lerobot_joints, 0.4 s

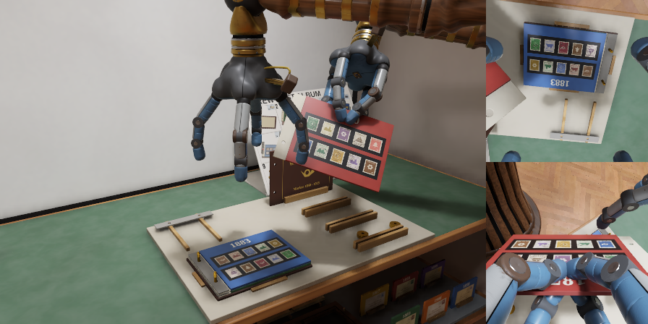R joints 62 43 -90 103 89 -94 30, 494 -98 305, -40 60 -69, 91 32 -26, 4, tips 0 -11 177, 11 -1 177, -1 12 177, -12 1 177. L joints -82 55 103 117 -53 -95 -75, 524 107 258, 0 0 -100, -78 62 0, 172, tips 0 96 179, 96 0 179, 0 -95 179, -95 0 180. Torso joints 555. Base. Camera -116 474 506, 82 -45 -34, -49 -87 -2
{"right_j1.pos": 62.5, "right_j2.pos": 42.5, "right_j3.pos": -90.2, "right_j4.pos": 103.4, "right_j5.pos": 89.5, "right_j6.pos": -94.4, "right_j7.pos": 29.8, "right_grip.pos": 2, "right_thumb_x.pos": 0.0, "right_thumb_y.pos": -11.4, "right_thumb_z.pos": 177.0, "right_index_x.pos": 10.8, "right_index_y.pos": -0.7, "right_index_z.pos": 177.0, "right_middle_x.pos": -0.9, "right_middle_y.pos": 12.4, "right_middle_z.pos": 176.6, "right_ring_x.pos": -12.2, "right_ring_y.pos": 1.0, "right_ring_z.pos": 177.2, "left_j1.pos": -82.5, "left_j2.pos": 54.7, "left_j3.pos": 102.9, "left_j4.pos": 116.8, "left_j5.pos": -52.8, "left_j6.pos": -95.3, "left_j7.pos": -75.2, "left_grip.pos": 88, "left_thumb_x.pos": 0.0, "left_thumb_y.pos": 95.6, "left_thumb_z.pos": 179.1, "left_index_x.pos": 95.8, "left_index_y.pos": 0.0, "left_index_z.pos": 179.3, "left_middle_x.pos": 0.3, "left_middle_y.pos": -95.5, "left_middle_z.pos": 179.3, "left_ring_x.pos": -95.5, "left_ring_y.pos": 0.4, "left_ring_z.pos": 179.6, "t1.pos": 554.9, "forward.pos": 0.0, "left.pos": 0.0, "turn_left.pos": 0.0}

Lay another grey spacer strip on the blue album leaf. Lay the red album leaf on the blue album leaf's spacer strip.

{"right_j1.pos": 62.5, "right_j2.pos": 36.8, "right_j3.pos": -87.4, "right_j4.pos": 95.6, "right_j5.pos": 96.7, "right_j6.pos": -92.2, "right_j7.pos": 32.1, "right_grip.pos": 0, "right_thumb_x.pos": -2.0, "right_thumb_y.pos": 15.8, "right_thumb_z.pos": 156.2, "right_index_x.pos": -26.2, "right_index_y.pos": 10.3, "right_index_z.pos": 146.0, "right_middle_x.pos": 8.1, "right_middle_y.pos": -23.6, "right_middle_z.pos": 146.6, "right_ring_x.pos": 26.8, "right_ring_y.pos": -14.0, "right_ring_z.pos": 143.2, "left_j1.pos": -84.3, "left_j2.pos": 60.3, "left_j3.pos": 96.8, "left_j4.pos": 120.0, "left_j5.pos": -60.6, "left_j6.pos": -99.0, "left_j7.pos": -70.7, "left_grip.pos": 100, "left_thumb_x.pos": 0.0, "left_thumb_y.pos": 122.3, "left_thumb_z.pos": 170.9, "left_index_x.pos": 124.3, "left_index_y.pos": 0.0, "left_index_z.pos": 169.8, "left_middle_x.pos": 0.3, "left_middle_y.pos": -125.0, "left_middle_z.pos": 169.7, "left_ring_x.pos": -124.8, "left_ring_y.pos": 0.4, "left_ring_z.pos": 169.5, "t1.pos": 554.7, "forward.pos": 0.1, "left.pos": -0.2, "turn_left.pos": 0.0}
